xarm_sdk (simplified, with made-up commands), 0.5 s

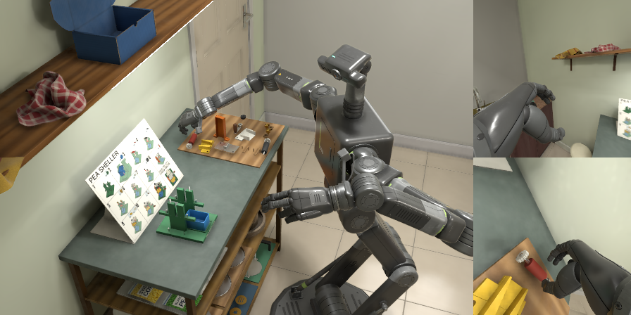R 490 -639 64, -16 -40 -90, 93 -37 0, 40, tips 15 19 124, 24 74 125, 6 74 126, -10 40 66, -21 39 59. L 334 419 508, 61 -45 -66, -80 -35 -50, 61, tips 15 -8 124, 24 -85 125, 6 -85 125, -10 -40 66, -21 -39 59. Base. Camera 557 1368 1382, -11 -80 -59, -99 16 -3
right.set_servo_cartesian([490.1, -639.2, 63.9, -180.0, 25.6, 68.5])
right.set_gripper_position(351)
right.move_thumb(15.2, 19.4, 124.1)
right.move_index(24.0, 74.2, 125.3)
right.move_middle(6.0, 73.9, 125.6)
right.move_ring(-10.2, 40.0, 65.7)
right.move_little(-21.1, 38.7, 59.5)
left.set_servo_cartesian([333.9, 419.0, 508.0, -142.8, -34.7, -89.8])
left.set_gripper_position(544)
left.move_thumb(14.8, -8.3, 124.4)
left.move_index(23.9, -84.7, 125.4)
left.move_middle(6.1, -84.7, 125.3)
left.move_ring(-9.8, -40.0, 65.8)
left.move_little(-21.5, -39.5, 59.5)
base.move(0.0, 0.0, 0.0)

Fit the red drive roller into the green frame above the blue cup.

right.set_servo_cartesian([488.2, -641.7, 55.1, -180.0, 25.6, 68.5])
right.set_gripper_position(349)
right.move_index(23.6, 74.0, 125.3)
right.move_middle(6.0, 73.2, 125.1)
right.move_ring(-10.4, 40.2, 65.8)
right.move_little(-20.7, 38.6, 59.3)
left.set_servo_cartesian([333.7, 419.0, 508.1, -142.9, -34.7, -89.8])
left.set_gripper_position(545)
left.move_thumb(14.9, -8.1, 124.3)
left.move_index(23.8, -84.9, 125.4)
left.move_middle(6.0, -84.9, 125.3)
left.move_ring(-9.8, -40.0, 65.9)
left.move_little(-21.3, -39.5, 59.5)
base.move(-0.1, 0.0, 0.0)
